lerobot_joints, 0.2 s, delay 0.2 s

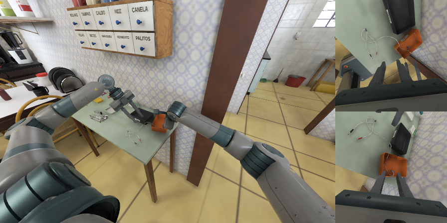R joints 72 -14 -79 79 45 -70 -20, 601 357 903, 40 50 -77, 81 20 55, 40. L joints 8 75 8 109 -80 88 96, 494 483 955, 23 -42 -88, 93 -18 33, 40. Torso joints 660. Camera 129 50 1400, 69 42 -59, 52 -85 0
{"right_j1.pos": 71.7, "right_j2.pos": -13.7, "right_j3.pos": -79.1, "right_j4.pos": 79.2, "right_j5.pos": 44.6, "right_j6.pos": -69.7, "right_j7.pos": -19.5, "right_grip.pos": 31, "left_j1.pos": 8.1, "left_j2.pos": 75.2, "left_j3.pos": 8.0, "left_j4.pos": 109.3, "left_j5.pos": -79.9, "left_j6.pos": 88.1, "left_j7.pos": 95.9, "left_grip.pos": 31, "t1.pos": 659.6}

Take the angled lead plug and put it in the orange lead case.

{"right_j1.pos": 73.2, "right_j2.pos": -8.9, "right_j3.pos": -77.4, "right_j4.pos": 92.9, "right_j5.pos": 45.9, "right_j6.pos": -77.7, "right_j7.pos": -14.0, "right_grip.pos": 31, "left_j1.pos": 8.1, "left_j2.pos": 75.2, "left_j3.pos": 7.9, "left_j4.pos": 109.2, "left_j5.pos": -79.9, "left_j6.pos": 88.1, "left_j7.pos": 95.8, "left_grip.pos": 31, "t1.pos": 659.6}
